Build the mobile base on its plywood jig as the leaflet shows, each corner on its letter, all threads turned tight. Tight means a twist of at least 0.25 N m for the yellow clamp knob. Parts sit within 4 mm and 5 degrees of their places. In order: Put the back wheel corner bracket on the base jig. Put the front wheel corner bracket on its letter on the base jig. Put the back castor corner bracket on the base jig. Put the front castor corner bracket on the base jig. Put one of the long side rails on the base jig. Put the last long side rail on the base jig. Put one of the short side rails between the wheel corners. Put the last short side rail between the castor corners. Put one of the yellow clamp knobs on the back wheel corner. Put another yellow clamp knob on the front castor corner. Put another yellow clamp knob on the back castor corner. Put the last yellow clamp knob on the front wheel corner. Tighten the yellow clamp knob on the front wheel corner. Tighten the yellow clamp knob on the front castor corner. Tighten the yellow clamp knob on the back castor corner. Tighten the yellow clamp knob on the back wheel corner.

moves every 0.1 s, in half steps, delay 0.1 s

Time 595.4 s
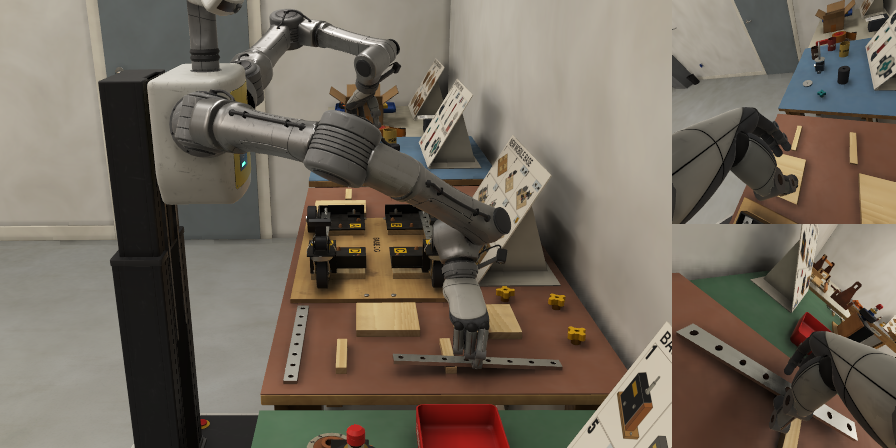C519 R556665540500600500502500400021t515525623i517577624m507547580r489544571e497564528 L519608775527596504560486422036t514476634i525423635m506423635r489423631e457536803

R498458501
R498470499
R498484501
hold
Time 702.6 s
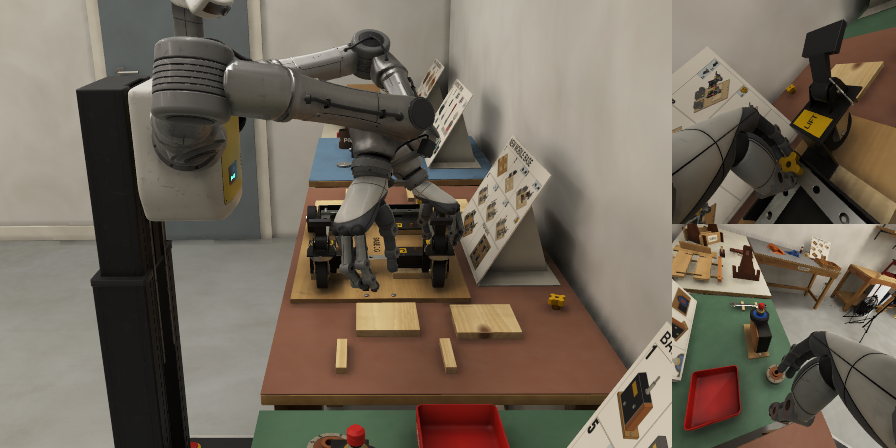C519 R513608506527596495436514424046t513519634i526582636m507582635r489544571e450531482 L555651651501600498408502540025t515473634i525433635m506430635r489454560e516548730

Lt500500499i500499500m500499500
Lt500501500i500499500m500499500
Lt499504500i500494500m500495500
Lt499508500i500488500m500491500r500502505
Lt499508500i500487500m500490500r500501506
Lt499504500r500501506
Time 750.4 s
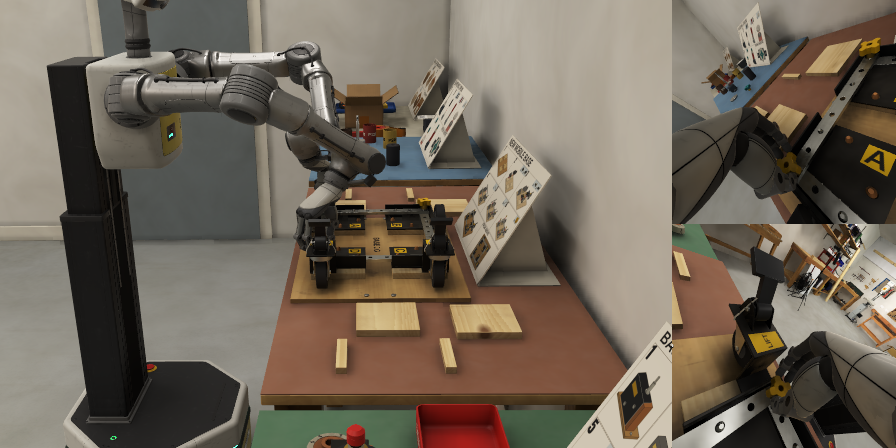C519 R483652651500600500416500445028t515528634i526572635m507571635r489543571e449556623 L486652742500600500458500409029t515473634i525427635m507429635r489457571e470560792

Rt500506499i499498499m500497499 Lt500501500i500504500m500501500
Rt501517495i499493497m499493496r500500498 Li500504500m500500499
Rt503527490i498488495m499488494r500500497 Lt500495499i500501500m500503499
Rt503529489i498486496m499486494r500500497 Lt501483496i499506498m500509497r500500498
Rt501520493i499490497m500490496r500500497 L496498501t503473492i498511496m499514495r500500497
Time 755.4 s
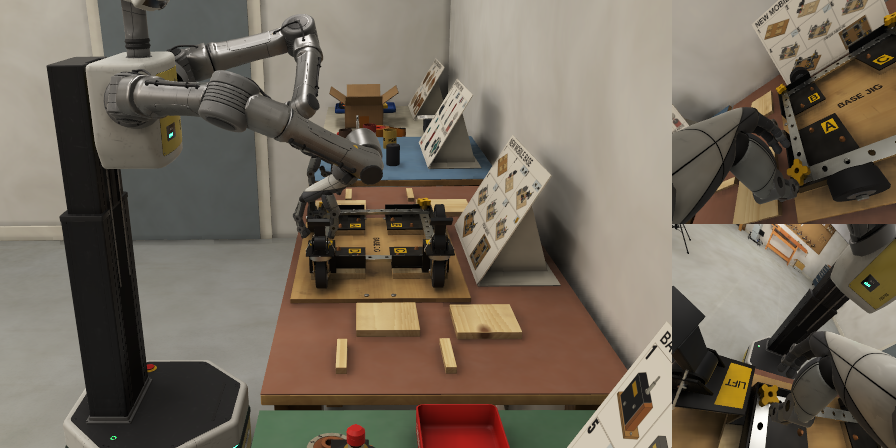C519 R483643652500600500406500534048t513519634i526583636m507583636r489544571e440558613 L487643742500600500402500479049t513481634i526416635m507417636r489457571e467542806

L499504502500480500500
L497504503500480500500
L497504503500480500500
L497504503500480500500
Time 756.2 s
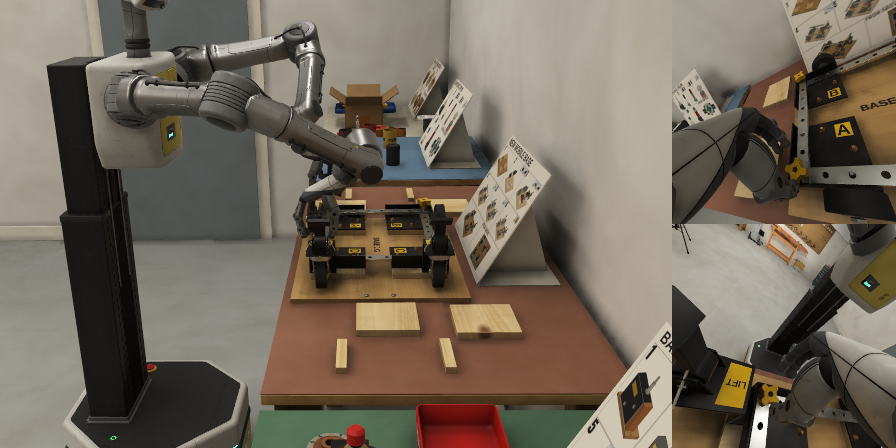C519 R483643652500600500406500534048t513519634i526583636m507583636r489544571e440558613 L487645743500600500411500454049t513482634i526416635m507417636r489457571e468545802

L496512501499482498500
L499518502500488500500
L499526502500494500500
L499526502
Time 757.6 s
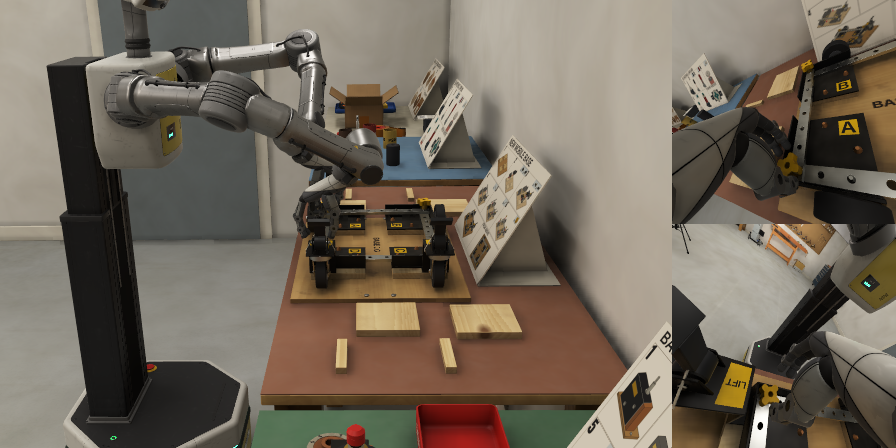C519 R483643652500600500406500534048t513519634i526583636m507583636r489544571e440558613 L487652743500600500417500445038t514477634i526421635m507423636r489457571e469552798

Lt501495500i500506500m500506500
Lt501495500i500506500m500506500
Lt500500499i500506500m500506500
Li500506500m500501500
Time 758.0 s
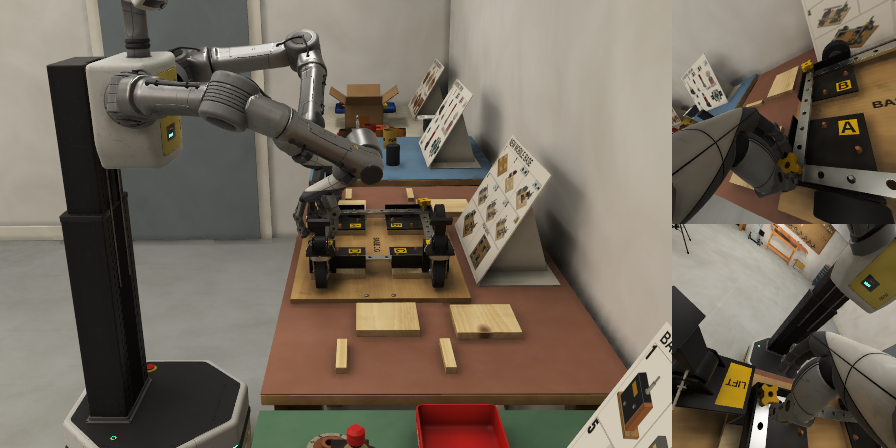C519 R483643652500600500406500534048t513519634i526583636m507583636r489544571e440558613 L487652743500600500417500445027t515473635i526429636m507430636r489457571e469552798

Lt501492498i499503499m500504498
L496500501t502479496i499507498m499508496r500500498
Lt503469491i498511496m499513494r500500497
Lt503468489i498514495m499515493r500500497
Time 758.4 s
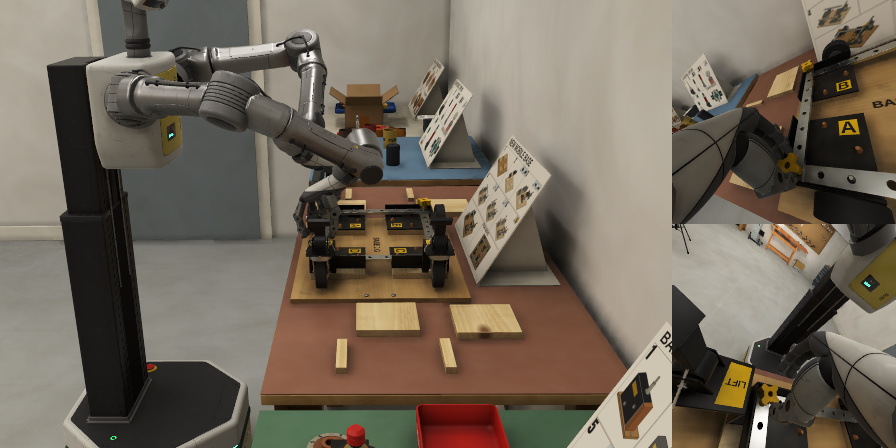C519 R483643652500600500406500534048t513519634i526583636m507583636r489544571e440558613 L487652743500600500417500445024t515471634i526431636m507431636r489457570e469552798

L499498502500512500500t503469489i498515495m499516493r500500497
L498498501500536500500t503470489r500500497
L500498500500554500500t502473491i498514495m499514494r500500497
L498498501500562500500t503471490i498515495m500514494r500500497
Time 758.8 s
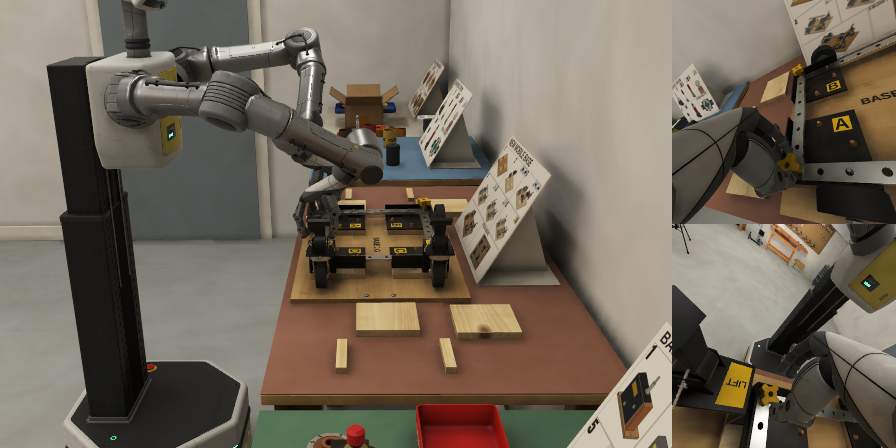C519 R483643652500600500406500534048t513519634i526583636m507583636r489544571e440558613 L487652742500600500409500459022t515470634i526430636m506433635r489456566e469550800

L497498505500562500500t503470489i497517494r500499497
L498498507500564500500t503470489m500510495r500499497
L499498509499552498500t502471490m500512495r500499497
L501498510499528498500t502471490m501513495r500499498
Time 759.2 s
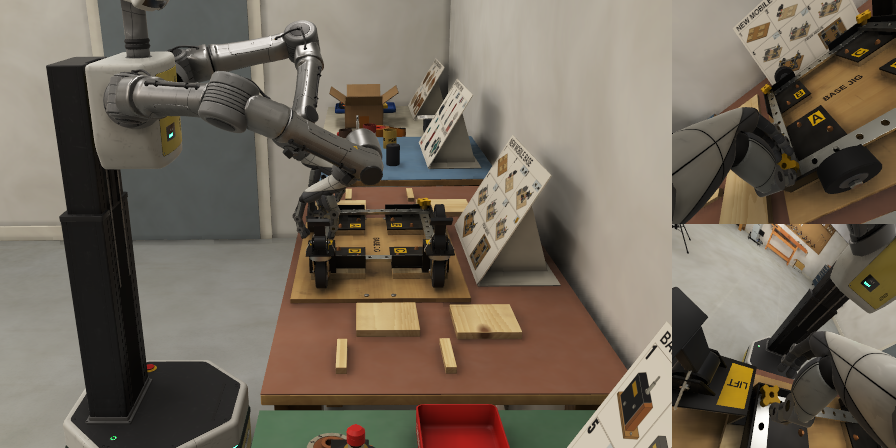C519 R483643652500600500406500534048t513519634i526583636m507583636r489544571e440558613 L486652741500600500400500500018t516468634i526433635m505435634r489456563e468546807

Lt502472490
Lt501472489i498511496m502515494r500498499
R499498502 Lt501472489i498509497
Lt501472489
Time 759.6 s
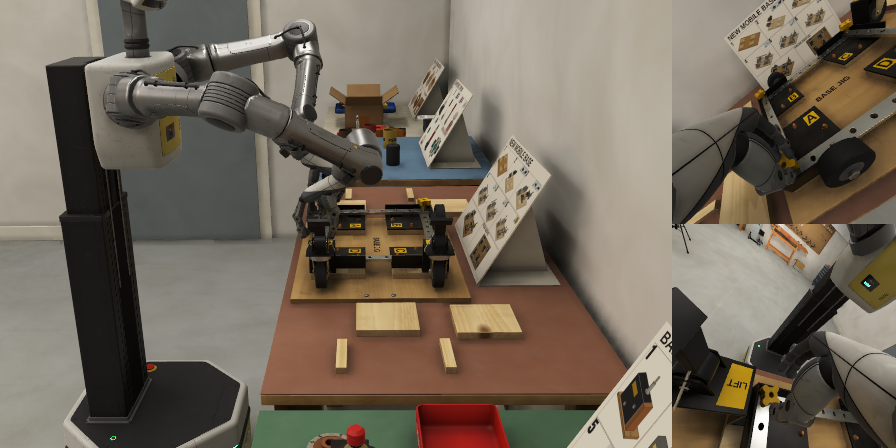C519 R483643652500600500406500534048t513519634i526583636m507583636r489544571e441558613 L486652741501600500400501505013t516467634i524442632m504433635r489454561e467545809

Lt501472490i499505499
Lt501472490i499506498m501516494
Lt500472490
Lt500485495i499503498m501509497
Lt500500499i500500499m501500500
Lt500501500m500499500
Li500499500
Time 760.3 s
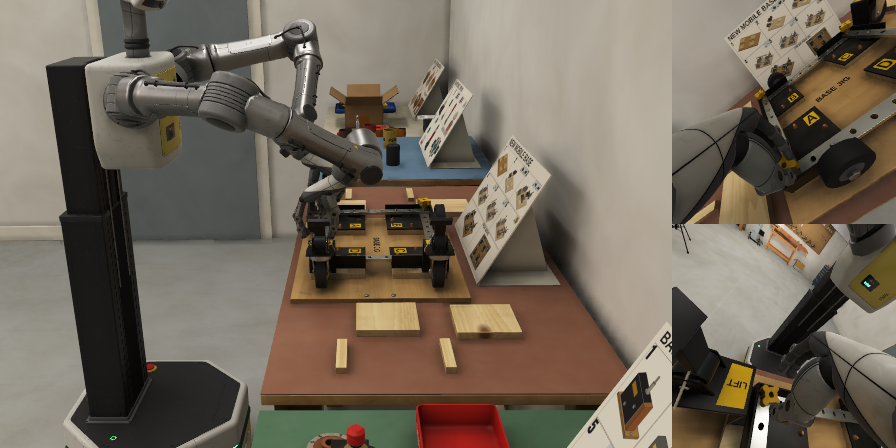C519 R483643652500600500406500534048t513519634i526583636m507583636r489544571e441558613 L486652741501600499400501506015t515469634i525442632m504433635r489453560e467545809

Li500498501m500498500
Lt500500499i500497501m500497500
Lt499504499i500492501m501493500
Lt499508499i501484502m501488500r500502505
Lt498513500i501476503m503484500r500503507
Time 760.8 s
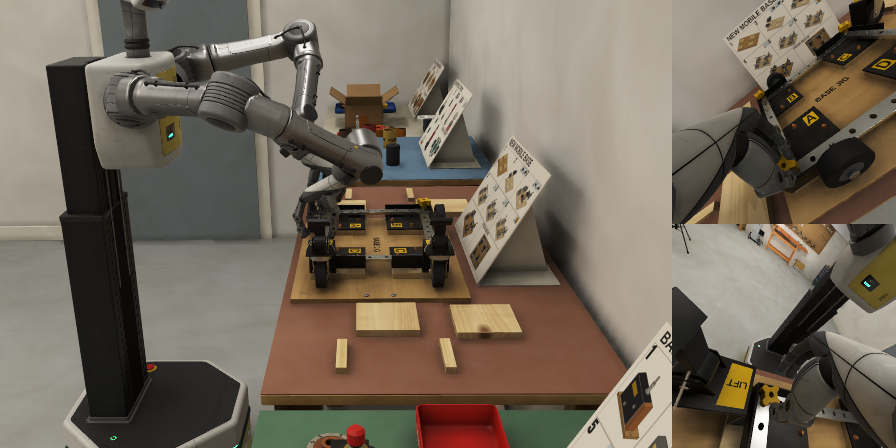C519 R483643652500600500406500534048t513519634i526583636m507583636r489544571e441558613 L486652741500600499400500507019t515470633i524440632m504429635r489453560e467545810

L502498514t497517500i501470503m503486500r500503507
Lt498515500i500478501m502495500r500501506
Lt499507500i500496500m500501500
L498494499t500498501i500505501r500500503
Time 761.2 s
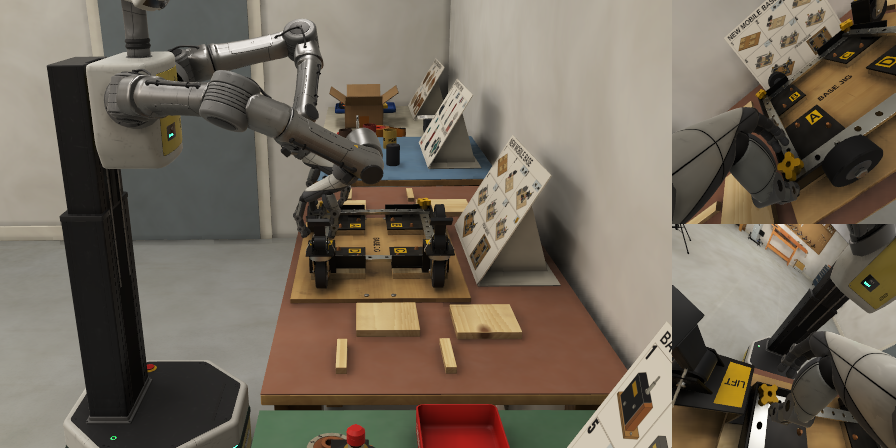C519 R483643653500600500406500534048t513519634i526583636m507583636r489544571e441558613 L487652743501600499400501507058t513486633i525410635m507415635r489457569e467545811

L498488499t501494501e498488494
L498476501i500504500
L497464503
L497460503
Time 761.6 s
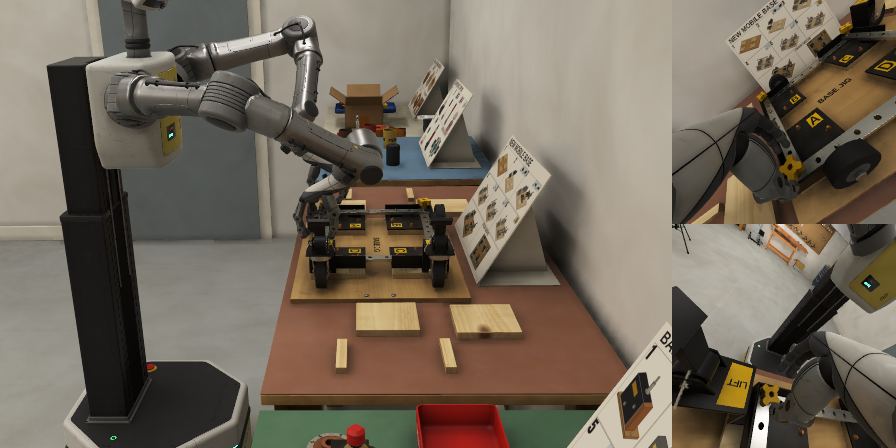C519 R483643652500600500406500534048t513519634i526583636m507583636r489544571e440558613 L487648742501600500400501507048t513482634i525418635m506417635r489457571e466541811

L499468502
L498480501
L498490501
hold
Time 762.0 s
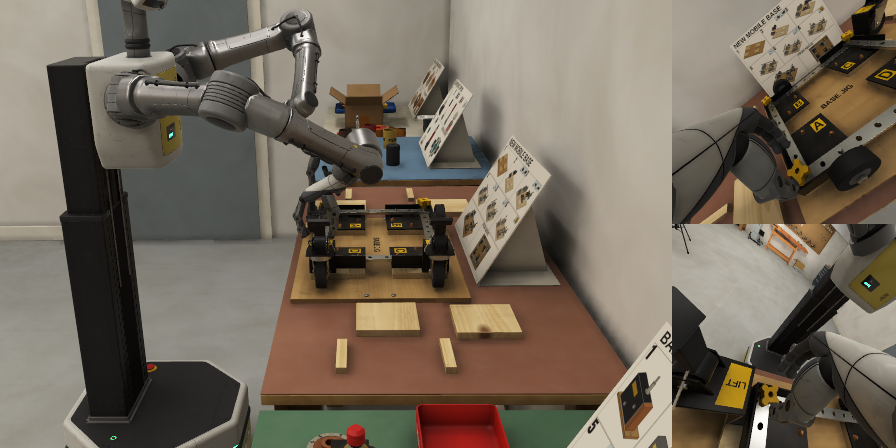C519 R483643652500600500406500534048t513519634i526583636m507583636r489544571e440558613 L487643742501600500400501507048t513482634i525418635m506417635r489457571e465538811

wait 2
Lt500497500i501495501m500499501
Lt504477500i502478499m500488502r500501507
Lt510446490i502455491m500457500r498491536
Lt514428476i503439473m499434487r494447558
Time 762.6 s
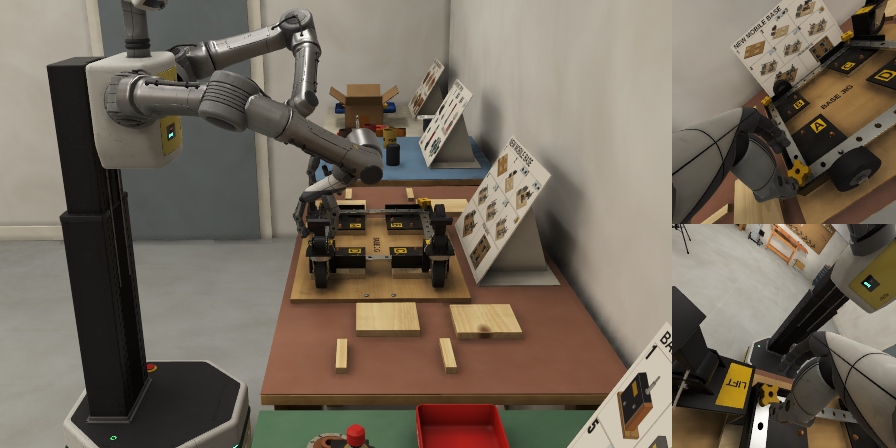C519 R483643652500600500406500534048t513519634i526583636m507583636r489544571e440558613 L487643742501600500400501507048t514476634i526411636m506414636r489457573e465537812

Lt513438470i502451472m498435475r492399535
Lt509462474i501476482m498460475r494401501
Lt503486488i500491491m499483486
Li500499499m500497497
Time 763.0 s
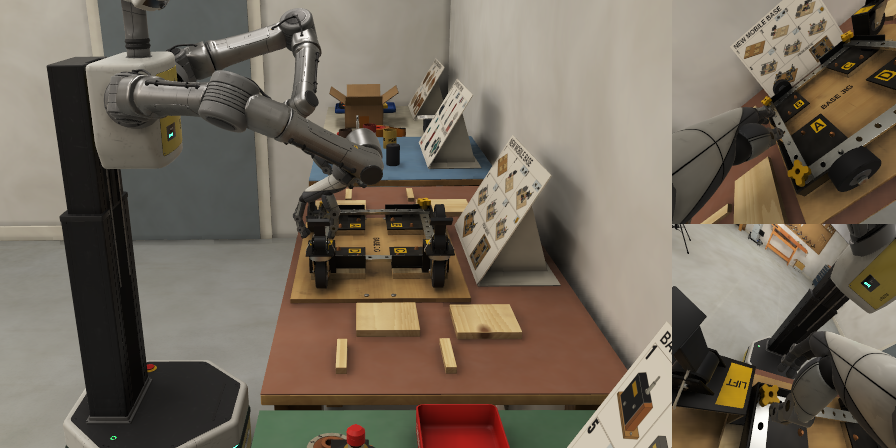C519 R483643652500600500406500534048t513519634i526583636m507583636r489544571e440558613 L487643742501600500400501507041t529402608i529349609m505340616r482367624e465537811

Lt500501500i501507507m500522516r501507505
Lt499508500i502516514m500584521r503558520
Lt498513498i502528520m501615480r507603492
Lt498513499m501591441r507595448
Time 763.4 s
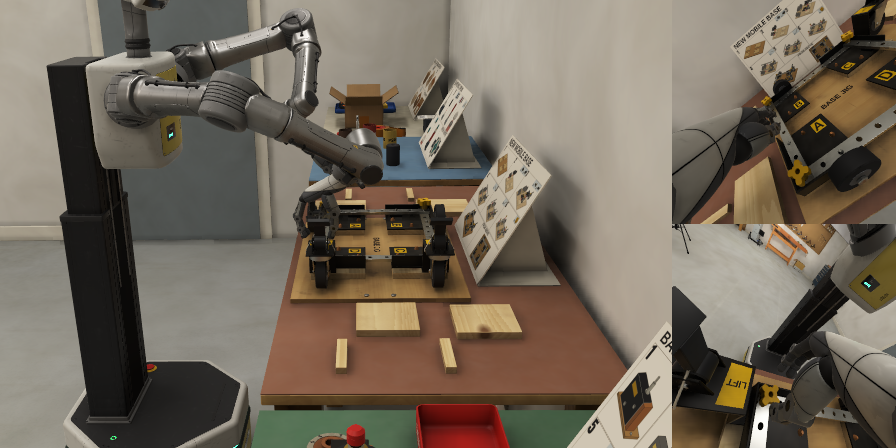C519 R483643652500600500406500534048t513519634i526583636m507583636r489544571e440558613 L487643742501600500400501507023t529399604i530355614m505366632r482366623e465537811

Lt498510501m501540441r506552438
Lt499506501i500508504
Lt500503499i500506503m500500493
Lt500502499r500499494
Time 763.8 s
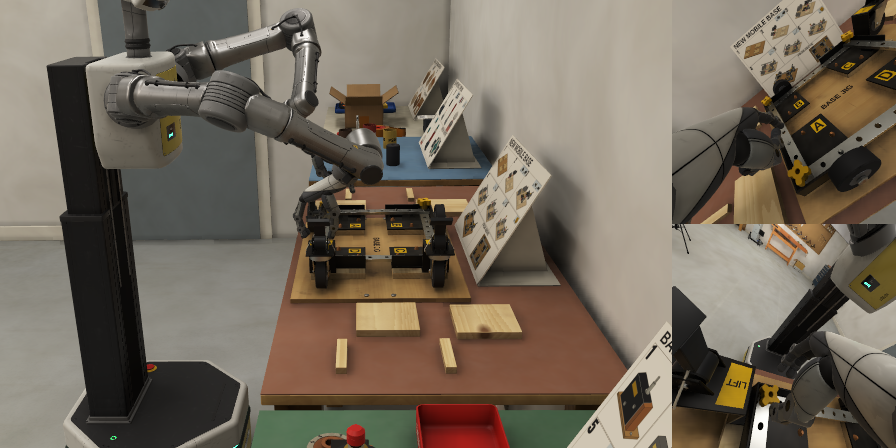C519 R483643652500600500406500534048t513519634i526583636m507583636r489544571e440558613 L487643742501600500400501507000t527413603i531378630m505458575r490461569e465537811

Rt500503500i500504500m500501500 Lt500501500r500498495
Rt504522500i501524498m500513502r500499507 Lt500501500m500500497
Rt509552491i502545490m500536501r498509536
Rt514572475i502559475m499561490r494553558
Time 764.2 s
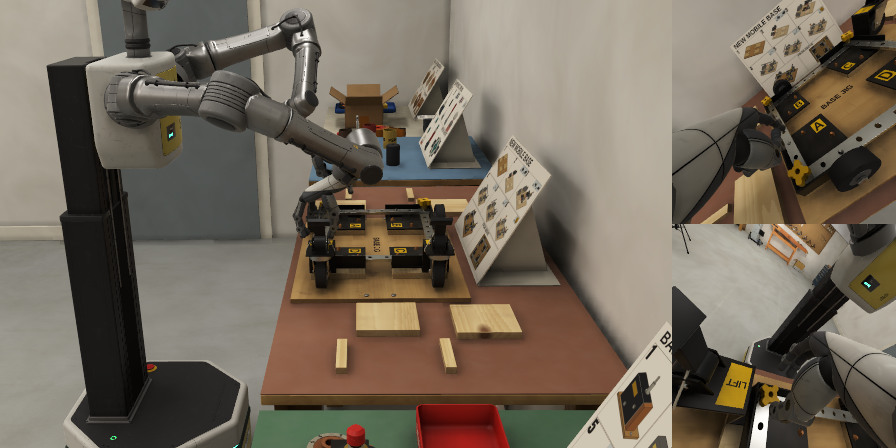C519 R483643652500600500406500534048t514524634i526590636m507586636r489543572e440558613 L487643742501600500400501507000t527414602i531381631m505457574r490459564e465537811

Rt513562469i501544475m498560480r492601535 Lm501500497
Ri501526480m498540480r494603497
Rt503514489i501511489m499516488
Ri501504496m499502498
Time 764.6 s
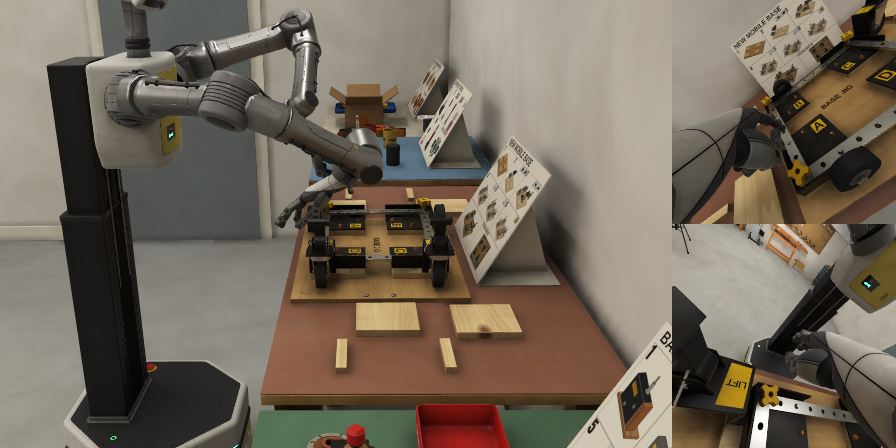C519 R483643652500600500406500534038t529598607i528649610m505654621r481635623e440558613 L487643742501600500400501507000t527414602i531381631m506457572r490459564e465537811

Rt500498501i501494507m500477513r500494505 Lm500500497
Rt499494500i502482516m500418513r503441524
Rt498488498i502475519m501390472r507394498
Rt498486497i501474516m501416437r507401452
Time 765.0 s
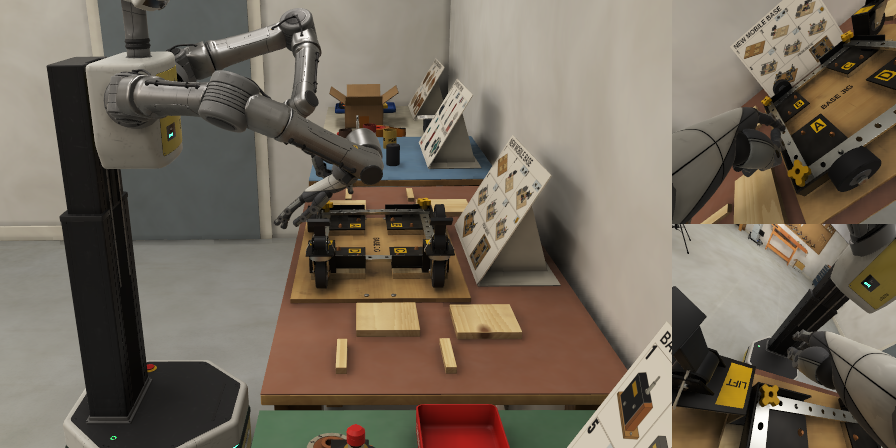C519 R483643652500600500406500534021t529600605i530646614m505627633r482638621e440558613 L487643742501600500400501507000t527415602i531381631m506457571r490459564e465537811

Rt499491498r508445436
Rt499494500i500490505
Rt500498498
Rt500498500r500501494
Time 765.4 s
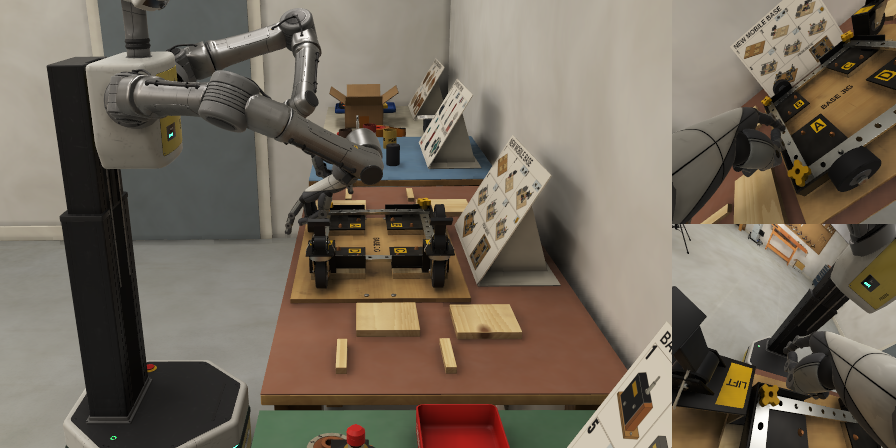C519 R483643652500600500406500534000t528587602i531621630m506544573r490539569e440558613 L487643742501600500400501507000t527415602i531381631m506457571r490459564e465537811

R499492502t500499500m500500497 L492496500500498500500
R499480502 L482490495500492500500
R497462505499490498500t500499501 L462480484500484500500
R496448507499476498500 L442470476501476502500
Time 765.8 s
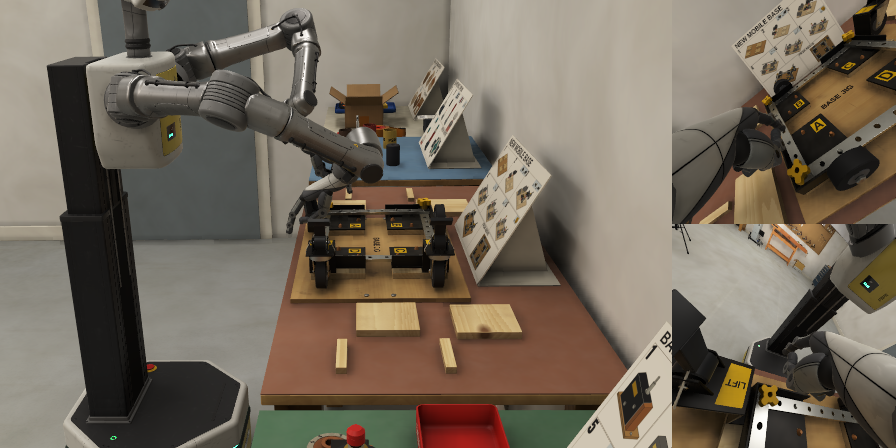C519 R483641652500600500406500533000t527586601i531619631m505544571r490540564e440556613 L485642741500600500400500503000t527415602i531381631m506457571r490459564e465537809

R495448512500464500500 L440466474501472502500
R494460514498454501500 L450474480502478501500
R495478516498450501500 L469484487502486499500
R497488518498448501500
